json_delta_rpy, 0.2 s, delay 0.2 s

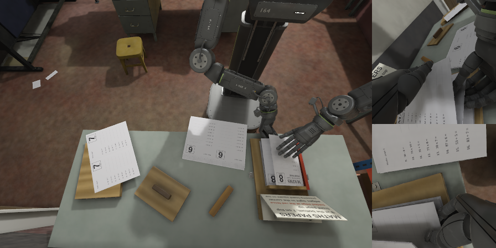R 508 73 769, 80 57 -19, -7 -22 -97, 0, tips 12 35 105, 17 47 105, 3 44 105, -10 41 102, -23 41 92. L 507 124 806, 9 -10 -99, -71 69 -13, 25, tips 47 -87 63, 22 -121 81, 4 -128 86, -15 -122 82, -33 -100 75. Base. Camera 795 -216 1484, -40 -11 -91, -18 98 -4

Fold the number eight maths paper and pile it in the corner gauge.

{"right": {"position": {"x": -1.1, "y": 3.6, "z": -3.4}, "rotation": {"roll": 0.3, "pitch": 5.5, "yaw": -1.1}, "grip": 0.08, "thumb": {"thumb_x": 0.0, "thumb_y": -4.2, "thumb_z": 0.1}, "index": {"index_x": 0.0, "index_y": 4.8, "index_z": 0.1}, "middle": {"middle_x": 0.0, "middle_y": 4.5, "middle_z": 0.1}, "ring": {"ring_x": -0.1, "ring_y": 4.9, "ring_z": 0.3}, "little": {"little_x": 0.1, "little_y": 3.7, "little_z": -0.1}}, "left": {"position": {"x": -0.5, "y": 0.2, "z": -1.6}, "little": {"little_x": -0.3, "little_y": -1.1, "little_z": -1.0}}}
